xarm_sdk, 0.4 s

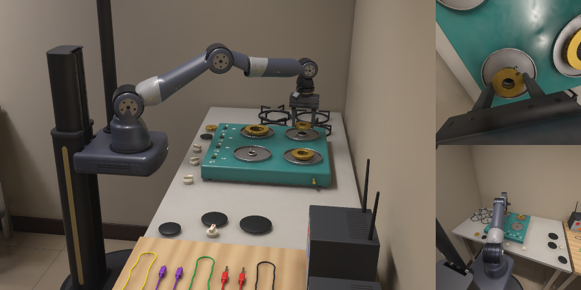R 697 200 953, 0 0 -100, -100 10 0, 62. Base. Camera 651 -1717 1650, -14 91 -38, 99 15 0
arm.set_servo_cartesian([697.3, 200.4, 952.5, -180.0, -0.3, -95.6])
arm.set_gripper_position(482)
base.move(0.0, 0.0, 0.0)

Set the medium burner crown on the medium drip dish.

arm.set_servo_cartesian([697.8, 203.0, 929.8, -179.9, -0.2, -95.6])
arm.set_gripper_position(383)
